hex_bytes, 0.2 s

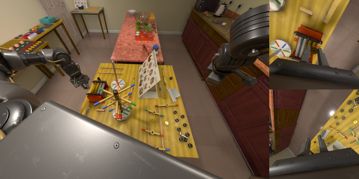R 392 338 304, 42 86 28, -60 49 -63, 26. L -387 575 437, 3 100 2, -100 3 -8, 25. Base. Head 22 54. Camera 758, 0 81 59, 100 0 0

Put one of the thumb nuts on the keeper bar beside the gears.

800800800800800800C3F8068C69037C082A5F5FFF800800800800800
